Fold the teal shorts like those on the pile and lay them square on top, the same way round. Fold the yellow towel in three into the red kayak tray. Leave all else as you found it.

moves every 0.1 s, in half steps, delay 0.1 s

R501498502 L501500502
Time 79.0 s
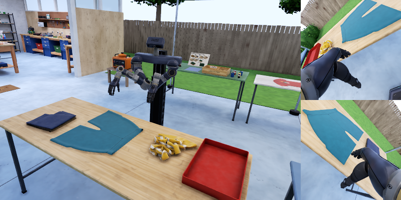C521 R429660695500600500460500408096t515488623i521606624m504606625r487607622l472604602e502646727 L514669680500600500540500592096t515512623i521394624m504394625r487393622l472396602e521668760

B502500500
B507500499
B515501497
B522501496
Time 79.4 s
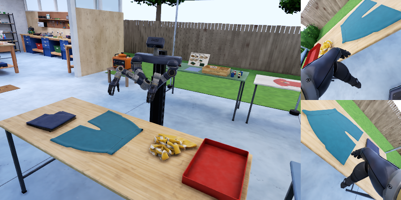C521 R428659694500600500460500409096t515488623i521606624m504606625r487607622l472604602e501646725 L513669679500600500541500591096t515512623i521394624m504394625r487393622l472396602e520668758

B529501495
B536501494
B541501493
B546501492
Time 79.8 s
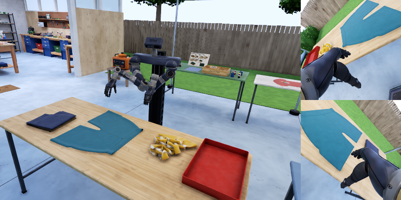C521 R421660683500600500458500409096t515488623i521606624m504606625r487607622l472604602e495646714 L506669666500600500542500591096t515512623i521394624m504394625r487393622l472396602e515668747

L501498502 B550502491
B554502490
B557502490
B559502490
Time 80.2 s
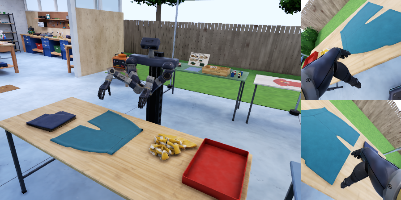C521 R409660665500600500455500410096t515488623i521606624m504606625r487607622l472604602e485646695 L494669645500600500545500589096t515512623i521394624m504394625r487393622l472396602e506668727

R501500502 B560502489
B560501489
B559501490
B557502490
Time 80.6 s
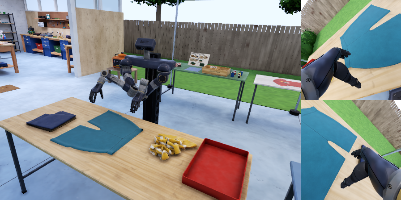C521 R395660644500600500453500412096t515488623i521606624m504606625r487607622l472604602e472646672 L479669622500600500548500588096t515512623i521394624m504394625r487393622l472396602e494668703

B554502490
B550502491
B546502492
B541501493
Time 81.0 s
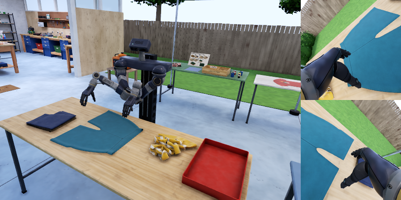C521 R382660626500600500450500413096t515488623i521606624m504606625r487607622l472604602e460646652 L466669602500600500550500587096t515512623i521394624m504394625r487393622l472396602e482668682

B536501494
B529501495
B522501496
B515501497
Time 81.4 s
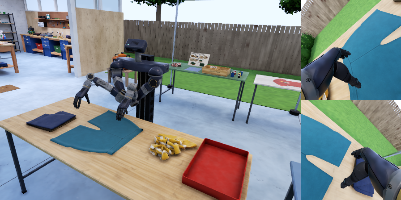C521 R374660615500600500448501414096t515488623i521606624m504606625r487607622l472604602e451646638 L457669589500600500552500586096t515512623i521394624m504394625r487393622l472396602e474668668

B508500498
hold
hold
hold
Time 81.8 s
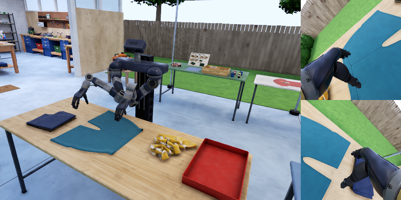C521 R372660613500600500448500415096t515488623i521606624m504606625r487607622l472604602e449646635 L455669587500600500552500585096t515512623i521394624m504394625r487393622l472396602e472668665

hold
hold
R479498516500512500500
R457498535500524500500
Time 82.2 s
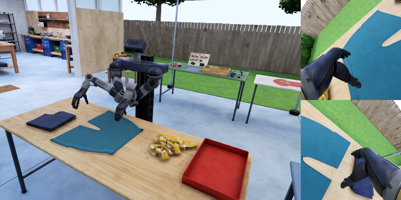C521 R372660613500600500447500415096t515488623i521606624m504606625r487607622l472604602e449646635 L455669587500600500552500585096t515512623i521394624m504394625r487393622l472396602e472668665

R451498540500528500500
R450498539500530500500
R450498537500530500500e472492490
R450498539501528502500e470490491
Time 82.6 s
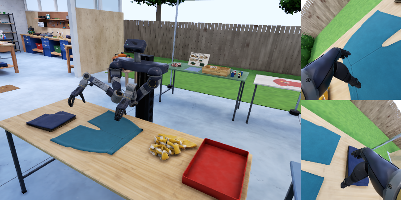C521 R360660622501600500430501429096t515488623i521606624m504606625r487607622l472604602e442646633 L455669587500600500552500585096t515512623i521394624m504394625r487393622l472396602e472668665

R450498539501528502500
R452498538498528501500
R452498538498528501500
R450498539501528502500
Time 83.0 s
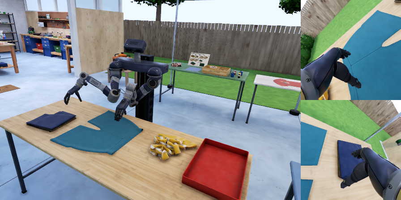C521 R349660630501600500416500446096t515488623i521606624m504606625r487607622l472604602e435644631 L455669587500600500552500585096t515512623i521394624m504394625r487393622l472396602e472668665

R450498539501528502500
R452498538500528500500e466490496
R452498538500528500500e466488496
R450496539501528502500e463492500
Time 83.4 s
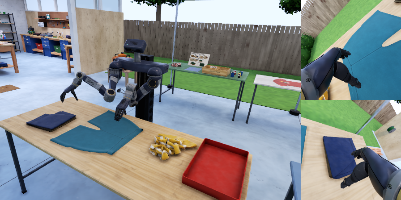C521 R338660638501600500406501465096t515488623i521606624m504606625r487607622l472604602e427643631 L455669587500600500552500585096t515512623i521394624m504394625r487393622l472396602e472668665

R450496539501530502500e462494502
R456498536500528500500e467496502
R473498522501516502500e479498503
hold
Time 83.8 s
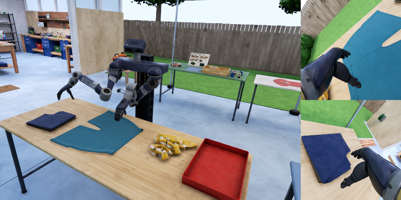C521 R327659646501600500401501485096t515488623i521606624m504606625r487607622l472604602e419641631 L455669587500600500552500585096t515512623i521394624m504394625r487393622l472396602e472668665

hold
hold
hold
hold
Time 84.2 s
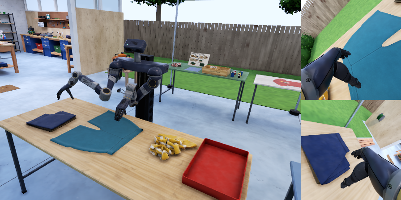C521 R327659646500600501401500486096t515488623i521606624m504606625r487607622l472604602e418641631 L455669587500600500552500585096t515512623i521394624m504394625r487393622l472396602e472668665

R505498502
hold
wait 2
B501500500
B508500500
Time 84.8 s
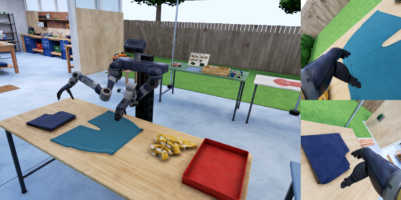C521 R327659646500600501401500486096t515488623i521606624m504606625r487607622l472604602e418641631 L455669587500600500552500585096t515512623i521394624m504394625r487393622l472396602e472668665

B521500500
B531500500
B533500500
B526500500
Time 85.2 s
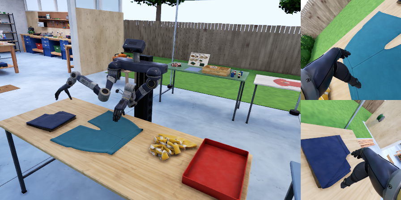C521 R323659640500600500401500486096t515488623i521606624m504606625r487607622l472604602e414641624 L451669581500600500552500585096t515512623i521394624m504394625r487393622l472396602e468668658

B513500500
hold
hold
hold
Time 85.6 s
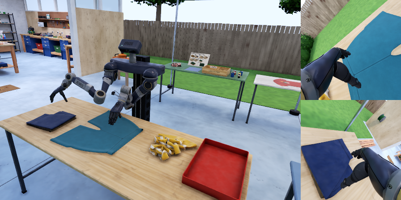C521 R319660632500600501401500486096t515488623i521606624m504606625r487607622l472604602e410641618 L447669574500600500552500585096t515512623i521394624m504394625r487393622l472396602e464668652

hold
hold
hold
hold
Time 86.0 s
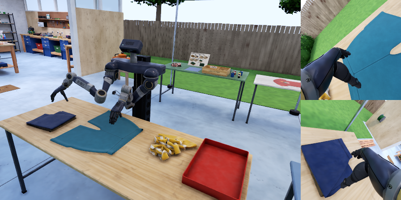C521 R319659633500600501401500485096t515488623i521606624m504606625r487607622l472604602e411641618 L447669574500600500552500585096t515512623i521394624m504394625r487393622l472396602e464668652

hold
hold
R507500459500488500500t500502501i500498501m500497500r500498500l500498501 L502500471t500498501i500502501m500502500r500503500l500502501
R515504419500476500500t500507502i500496501m500498500r500495500l500497502 L503502443t500493502i500504501r500505500l500503502
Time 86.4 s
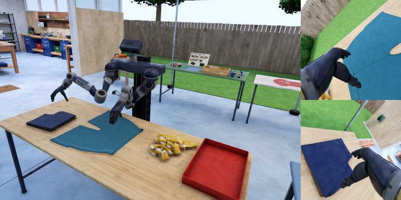C521 R319659633500600501401500486096t515488623i521606624m504606625r487607622l472604602e411641618 L447669575500600500552500585096t515512623i521394624m504394625r487393622l472396602e464668652

R519508405500472500500t500502501i500497501m500497500r500497500l500498501 L505506434t500498501i500503501m500503500r500503500l500502501
R521510409500474500500t500509502i500493501m500495500r500495500l500497502 L505508438t500491502i500507501m500505500r500505500l500503502
R520512416500474500500t500521503i500487502m500492500e521500497 L502508442t500479503i500513502m500508500
R519516419498472501500t500504500i500496500m500495500r500495500l500497502e517498498 L501508444t500496500i500504500m500505500r500505500l500503502
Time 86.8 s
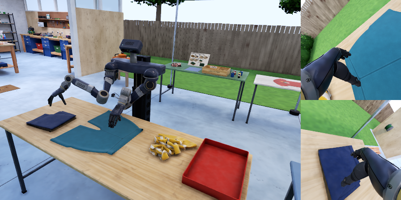C521 R323661614500600501406500467094t515493624i521601626m504602625r488602622l472600605e416642618 L448670561500600501552499585094t515507624i521399626m504397625r488398622l472400605e458665642

R519520419498472501500i500500499m500497500 L502512446i500500499m500504500r500503500
R519524419500474500500t500492498i500501499m500496500r500495500l500496502 L501514444t500508498i500499499m500504500r500505500l500504502
R520526420498474501500t500499499l500498501 L501516447t500501499l500502501e490488462
R519528423497472499500t500509501i500496501r500495500l500497501 L499516448t500491501i500504501m500503500r500505500l500503501e492488465
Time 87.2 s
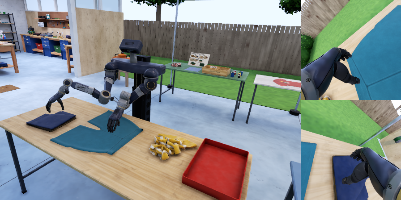C521 R327666596500600501414500448082t515498625i521595626m504596625r488596622l472596607e419642618 L448673548500600501552499585082t515502625i521405626m504404625r488404622l472404607e455663632

R519530426497472499500t501524500i500488501m500494500 L500518450498502501500t501476500i500512501m500506500e497492465
R521530429500474500500t500502499i500497499m500495500r500495500l500497501 L499520453t500498499i500503499m500505500r500505500l500503501
R521532429500474500500t500497499i500501499m500496500l500498501 L498522455t500503499i500499499m500504500r500503500l500502501
R519534430498474501500t499494499i500500499m500496500r500495500l500496501 L498522455t499506499i500500499m500504500r500504500l500504501
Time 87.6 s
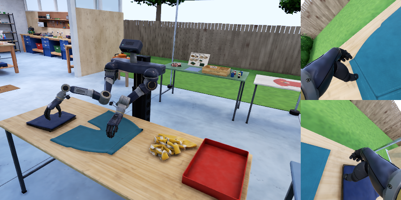C521 R331673579500600501427501431059t516514625i521586626m504590625r488591622l472592608e419643618 L447677537500600501553499585059t516486625i521414626m504410625r488409622l472408608e454661624

R520536432498476501500t500505500i500498500m500499500r500497500 L497524456t500495500i500502500m500501500
R522536436498480501500t500501500m500497500r500497500l500497500 L495526457t500499500m500503500r500503500l500503500
R521542438498484501500t500505500i500497500e488498500 L496534459t500495500i500503500r500502500
R521550438498490501500t501514499i500491500m500494500r500497500l500498500 L495540462t501486499i500509500m500506500r500503500l500502500
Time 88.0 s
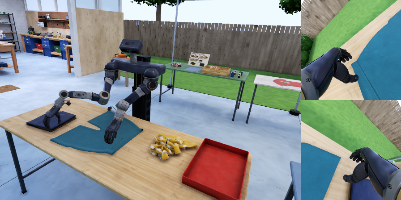C521 R335681563500600501441501419062t515510625i521587625m504587625r488586622l472588609e416644619 L446683527500600501553499585062t515490625i521413625m504413625r488413622l472412609e455661618

R520556441498494501500t500502500i500499500m500499500 L494548464t500498500i500501500m500501500
R519556448498494501500t501511498i500493499m500495499 L494548469t500489499i500507500m500505500e506502483
R513534470t499493500i500502500m499500500 L498530483t499507500i500498500m499500500
R505510493m499500500 L500508496
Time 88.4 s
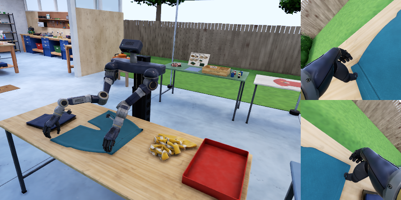C521 R339693550500600500447500415050t516517624i521582625m504583625r488584622l472586609e414645619 L445694518500600501553499585051t515483625i521418626m504417625r488416622l472414609e457661613

Rm500501500 Lm500498500
hold
hold
hold
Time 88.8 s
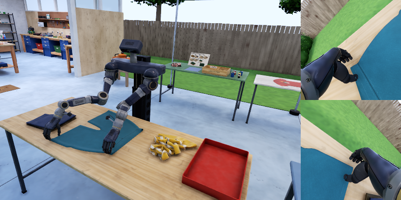C521 R340695549500600500447500415056t515511624i521583626m504582625r488584622l472586609e413645620 L444695518500600500553500585057t515489624i521417626m504417625r488416622l472414609e457661613

R499500503
R497500504
hold
hold
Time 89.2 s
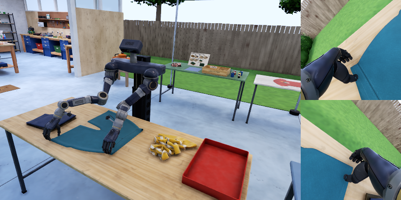C521 R339695549500600500447500415056t515511624i521583626m504582625r488584622l472586609e413645620 L444695517500600500553500585057t515489624i521417626m504417625r488416622l472414609e457661613

hold
R501504502 L501506502
R501516502 L501514502
R502524504 L501516502
R504524503 L501516502
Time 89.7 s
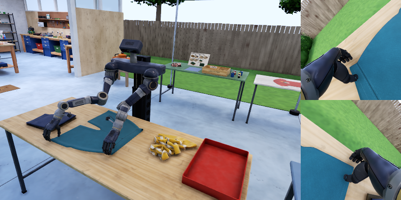C521 R339697549499600500447500415056t515511624i521583626m504582625r488584622l472586609e413646620 L444697518500600500553500585057t515489624i521417626m504417625r488416622l472414609e458662613

R501516502 L502514504
R501510502 L502510504
R501506502
R502506504
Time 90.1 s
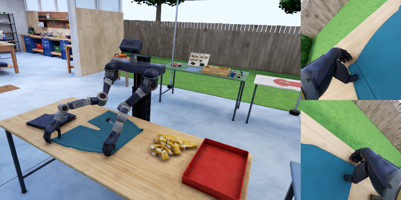C521 R339701549499600500447499415057t515511624i521583626m504582625r488584622l472586609e412648621 L444700518500600500553500585057t515489624i521417626m504417625r488416622l472414609e459663614

R502508504t501500500 L500502500
L500506500
L500506500
L501504502
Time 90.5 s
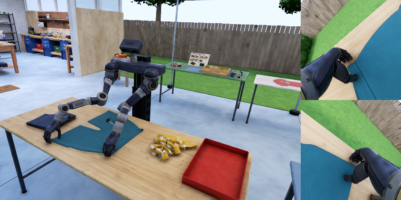C521 R340701549499600500447500415057t515511624i521583626m504582625r488584622l472586609e412648621 L444701518500600500553500585057t515489624i521417626m504417625r488416622l472414609e459664614

L501504502
hold
Lt501500500
Rt501499501
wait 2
Rt501499500
Rt501502500i500499500r500494500l500494500 Lt500497500i500501500m500501500r500506500l500506500
R505508504t501512499i500494500m500497500 L502504504t501488500i500506500m500503500
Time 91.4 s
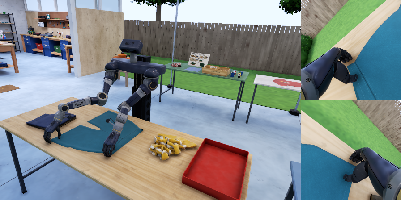C521 R339701549500600500447500415057t515511625i521583626m504582625r488584622l472586609e412647621 L445701518500600500553500585057t515489624i521417626m504417625r488416622l472414609e459664614

R506508506t500504500i500495500m500496501r500496500l500496500 L503504505t500498500i500501500m500501500
R506508506t501508499m500497500r500497500l500497500 L503504505t501483498i500508499m500505499r500503500l500502500
R503508505t502520496i500490498m500494499r500496500l500496500 L502504504t500498500i500504500m500503500l500502500
R503508505t500503500i500497500m500499500r500496500l500496500 L503504505t500498500m500505500
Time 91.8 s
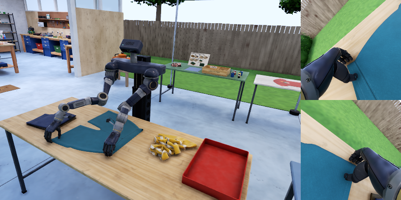C521 R340701550500600500447500415048t515515624i521578626m504579625r488578622l472580609e412648621 L445701518500600500553500585049t515484624i521421625m504419625r488422622l472420609e459664614

R505506504t501513498i500492499m500495499r500495500l500495500 L503504505t500499500i500502500m500504500r500503500l500503500
R505504504t502522495i500487498m500491499r500494500l500495500 L503504505m500501500r500505500l500504500
R504506507t504535487i499479494m500487497l500495500 L504504507t502482496i500511498m500504499r500505500l500505500
R503504505m500489497r500495500l500495500 L506504506t503466490i499519496m500508498r500504500
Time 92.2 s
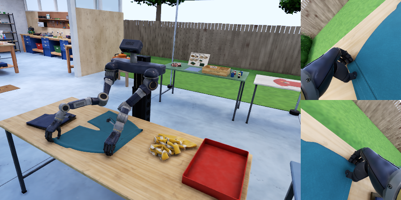C521 R341701550500600500447500415025t516530622i521567624m504573624r488572622l472574609e413649621 L445701519500600500553500585040t515480624i521426625m504424625r488426622l472424609e459664615

R503502505500500500500t501515494i500490497m500492499r500493500l500493500 L505504504t505459483i499523493m500512497r500503500l500503500
R504502507t499503500i500493499m500497501r500493500l500493500 L503502505t504469485i499519494m500512497r500505500l500505500
R504504507t499501501i500494499r500494500l500494500 L504502507t502482491i500515495m500510498r500507500l500508500
R504506507t499497502i500495500m500499501r500496500l500496500 L503502505t501488495i500514496m500505500r500507500
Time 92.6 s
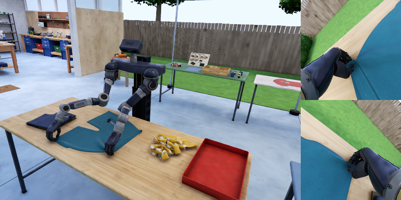C521 R341702551500600500447500415001t518546618i521561623m504562623r488564622l472566609e415649621 L446702520500600500553500585000t517452617i520439623m504435622r488431622l472429609e460665616

R505506509r500497500l500497500 L503504505m500505500r500506500l501506500
R507508508t499496502i500496500r500497500l500497500 L503506505t501491497i500513497r500505500l501505500
R507508508t499504499i500493498m500497499 L504508507t501490496i500515496
Rt500507498i500492498m500496500r500498500 L505508509m501505499r500503500l500503500
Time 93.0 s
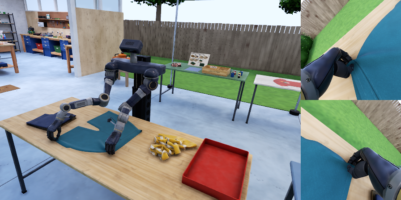C521 R341701552499600499447499415002t517543620i521559624m504562624r488559622l472561609e416650622 L446701521499600499553501585000t517452618i520439624m504438624r488439622l473437609e460666617

R504510507t501517492i499486495m500493498l501499500 Lt501483492i499519494m501507498r500503500l500502500
R507510508t502522488i499483493m501492497r500499500l501499500 L506510506t501484492l500502500
R508512510t503528484i499479491m501491496r500498500l500498500 L507510508t503476486i499523490m500509496l500502500
Rt504528483i499478490m501491496l500498500 L507510508t503474484i499525489m500510496r500502500l500502500
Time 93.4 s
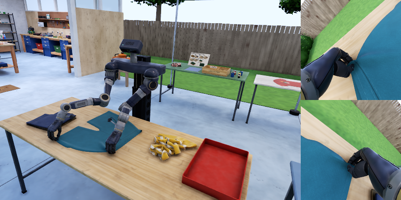C521 R342701552499600499447499415000t517544620i521559624m504558624r488557622l473559609e416651622 L447701521499600499553501585000t518453619i521439625m504440624r488443622l473440609e460666617

R507510508t503528483m500491496r500498500l500498500 L505510509t503473484m500510496l500502500
R507510508t503528483i496477490m500490496r500498500l500498500 L505508509t502473483i497526489m501510496r500502500
R507510508i498476490 L507508508m501510496l500501500
R506508506t504528482r500498500 Lt503473483i498528488m501511496r500502500l500502500
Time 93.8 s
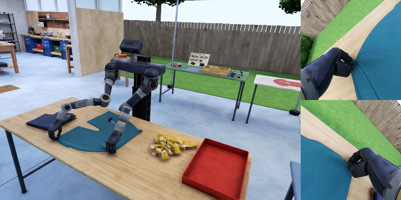C521 R342701553499600499447499415000t517547620i522559625m504558623r488555622l472557609e417651622 L447701522499600499553501585000t518452619i522438626m504441624r488445622l473443609e461667618

Rt504529482i498474489m501489496l500498500 Lt502472482
Lm500511495
Rr500499500 Li497529488m500511495r500501500l500501500
Rt505530481i500473488m500489495r500498500l500499500
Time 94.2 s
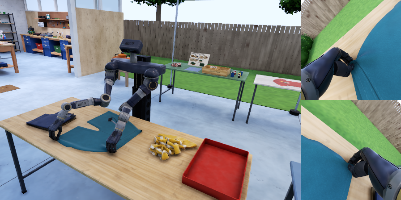C521 R342701554499600499447499415000t516547620i520560626m505557624r488553622l472555609e418651622 L447701523499600499553501585000t518452620i521439626m504442625r488447622l472445609e461667618

L504508503t503471482i498529487m501511495
Rm500488495 Lt503470481m501511495r500501500l500501500
hold
Rt505531481i499473487l500499500 Lt503470481i498530487
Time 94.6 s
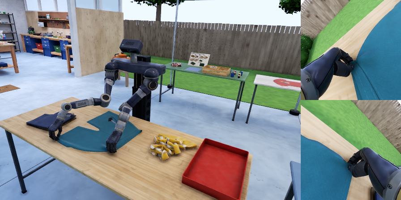C521 R342701554499600499447499415000t516547620i520559626m504556624r488551622l472554609e418651622 L447701523499600499553501585000t518452620i521439627m504443625r488447622l472445609e461667618

Ri499472487
Rr500499500 Li498530486r500501500
Lt503469480m501512494l500501500
R506496511m502489495l501499500 L505502504
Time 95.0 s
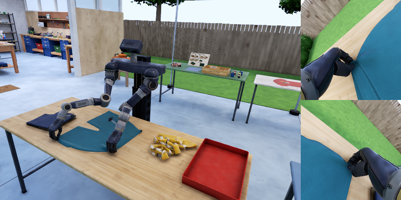C521 R343701554499600499447499415000t517547620i521560626m503555624r488551622l472553609e418651622 L447701523499600499553501585000t518452620i522439627m504442625r488448622l472446609e461667618

R512472518499498498500t505531480 L508490510499500498500m500512494
R515452524i498471487 L510476515497500499500
R518442529496500502500t504532480 L512468518496500502500
R520442532496500502500m499488494r500499500 L511468519496500502500i497531486
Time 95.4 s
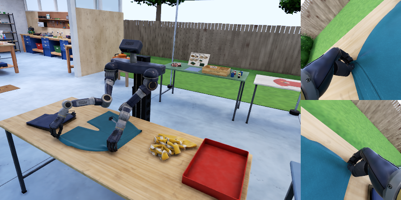C521 R344696556500600499448499415000t517547621i521559626m505555625r488550622l473552609e421652622 L448699524500600498553502585000t519452620i522439627m503443625r488449622l472447609e461668620

R521448534498500501500i497471486l500499500e529494498 L512472518r500501500
R521450534498500501500t504532479e529492498 L512474518498500501500l500501500
R524452535498500501500i497470486m502488494r500499500 L512474518t503469480
R525452537498500501500t505532479 L514474522498500501500m501509496
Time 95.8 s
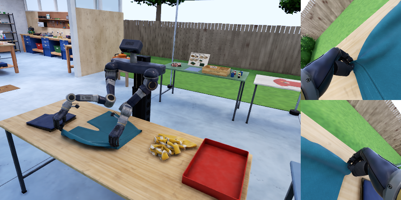C521 R349684564498600496447496415000t516548621i521559627m502554625r488550622l473551609e428651622 L451692528498600496553504585000t518451620i522438627m503446623r488450622l472447609e461668622

R524454539498500501500 L514476522496500502500
R525456541498500501500 L514476522i497532485
R525456541498500501500 L514476522498500501500t503469479e496496509
R527458540498498501500 L514478522498500501500i497533485r500501500
